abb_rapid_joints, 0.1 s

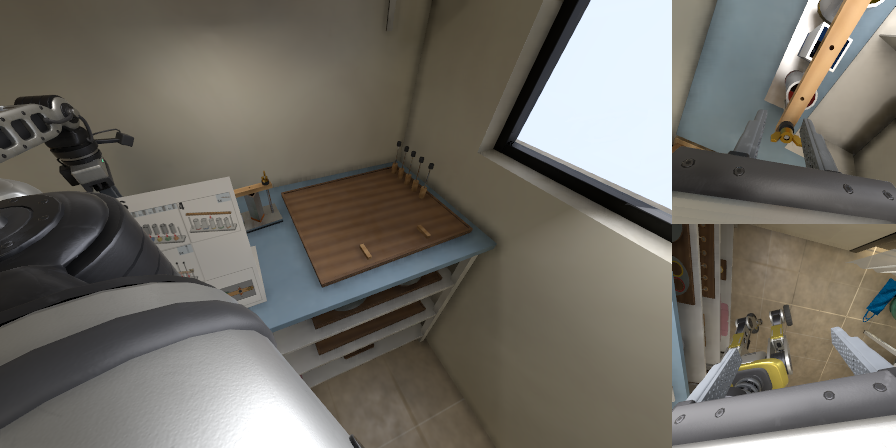R joints -4 131 43 130 -37 86 -124, 249 -205 406, 0 0 -100, 0 -100 0, 110. L joints 91 116 -98 59 -87 84 -64, 76 751 172, 0 0 -100, -12 -99 0, 42. Torso joints 461. Base. Head 43 44. Camera 100 56 538, 53 49 -69, 68 -73 0
T_ROB_R: MoveAbsJ [-3.8,131.2,42.9,130.1,-36.6,86.0,-123.9], vmax, fine, tool0;
T_ROB_R: g_MoveTo 110.0;
T_ROB_L: MoveAbsJ [90.9,115.8,-97.6,58.6,-86.9,84.0,-63.9], vmax, fine, tool0;
T_ROB_L: g_MoveTo 41.7;
Set_torso [460.7];
Set_base [0.0,0.0,0.0];
Set_head [43.0,43.5];

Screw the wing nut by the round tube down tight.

T_ROB_R: MoveAbsJ [-3.8,131.1,42.9,130.2,-36.6,86.0,-123.9], vmax, fine, tool0;
T_ROB_L: MoveAbsJ [91.2,112.8,-98.3,52.2,-86.1,84.0,-66.8], vmax, fine, tool0;
